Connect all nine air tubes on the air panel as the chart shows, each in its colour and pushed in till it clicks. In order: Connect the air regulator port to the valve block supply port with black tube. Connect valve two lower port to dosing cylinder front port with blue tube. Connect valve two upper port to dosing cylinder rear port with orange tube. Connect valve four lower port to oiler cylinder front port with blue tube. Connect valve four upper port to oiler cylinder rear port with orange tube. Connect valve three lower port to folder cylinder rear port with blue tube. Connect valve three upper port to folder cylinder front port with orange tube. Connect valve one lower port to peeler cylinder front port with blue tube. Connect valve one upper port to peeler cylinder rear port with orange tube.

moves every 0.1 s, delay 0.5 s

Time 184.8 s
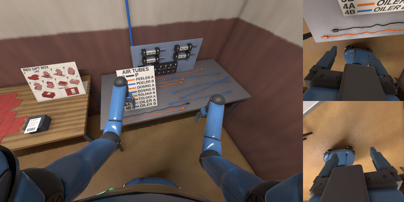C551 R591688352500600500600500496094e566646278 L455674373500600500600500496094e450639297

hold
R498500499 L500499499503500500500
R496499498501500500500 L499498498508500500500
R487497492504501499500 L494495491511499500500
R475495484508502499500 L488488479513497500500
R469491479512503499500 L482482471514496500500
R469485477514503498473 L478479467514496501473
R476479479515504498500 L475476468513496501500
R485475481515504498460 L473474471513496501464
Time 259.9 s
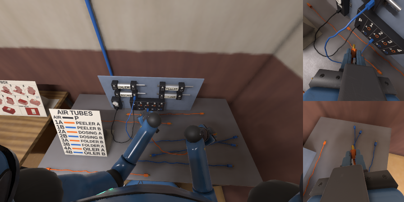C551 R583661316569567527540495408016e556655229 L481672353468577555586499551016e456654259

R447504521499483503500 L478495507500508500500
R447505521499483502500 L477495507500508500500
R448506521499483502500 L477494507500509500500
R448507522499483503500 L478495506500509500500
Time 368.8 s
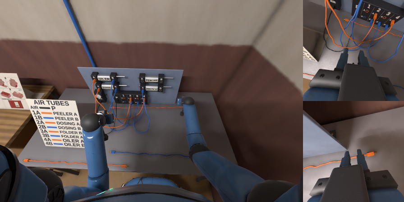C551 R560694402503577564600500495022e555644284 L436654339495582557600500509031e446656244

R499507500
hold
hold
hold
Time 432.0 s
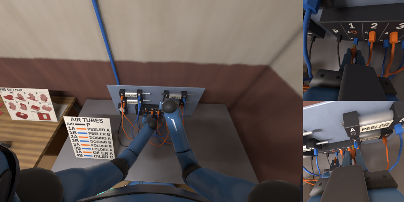C551 R524668374503577564600500495016e545652266 L488715376480573566595531495016e461651271

R506499517 L498498518499500500500
R505499516500499500500 L498499516499500500500
R503499512 L499498513
R501499509 L499498510
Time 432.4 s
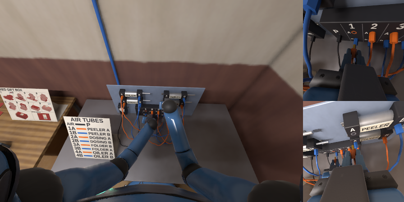C551 R524668374503577564600500495016e545652266 L488715376480573566595531495016e461651271

R500498508 L500499507
R500499507 L501499507
L501499505500500500500
R500500504
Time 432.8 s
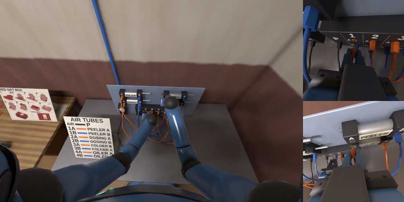C551 R526668380502577564600500497016e545650271 L487714382480574565595531495016e463648277

hold
hold
hold
R500500505 L501500506
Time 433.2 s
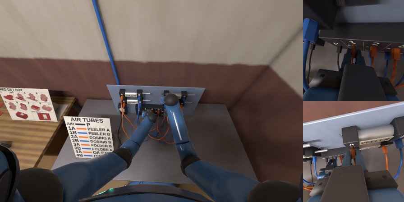C551 R526667384502577564600500497016e545648275 L486714387479574564595531495016e464646281

R500501508501500500500 L501500509
R500501510502499500500 L501501511502501500500
R500502513503499500500 L501502512503501500500
R500502514503500500500 L501502514503501499500
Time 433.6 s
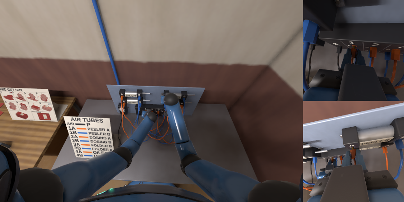C551 R526667385502577564600500497016e544648275 L486714387479574564595531495016e465646282

R501503515503500500500 L501503515
R500503513 L500502513
hold
L500502511502501500500
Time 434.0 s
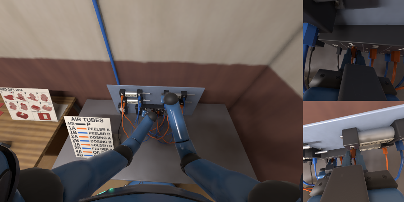C551 R526668387502577564600500497016e544648277 L487714389479574564595531495016e465645285

hold
hold
R500501507500500500500 L501501507499500500500
R500499502498500500500 L501499502498500500500
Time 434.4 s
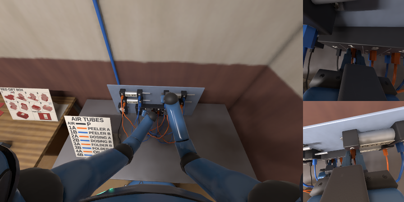C551 R527668389502576565600500497016e544648279 L487715392479573566595531496016e466644288

R500499499 L501499500499500500500
R499500498 L500499499
L500499499
hold
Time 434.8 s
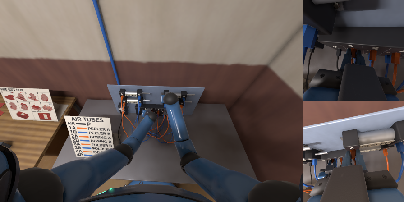C551 R526668389502576565600500497016e544648279 L486715392479572566595531496016e466644287

hold
R500499498500500500511 L500499499500500500511
hold
hold
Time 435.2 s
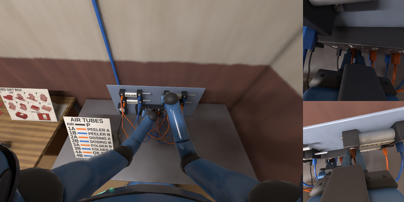C551 R527667386502577564600499497016e544648275 L487714388479574564595531495016e465645283

hold
R500500499
hold
R500498496 L501497495
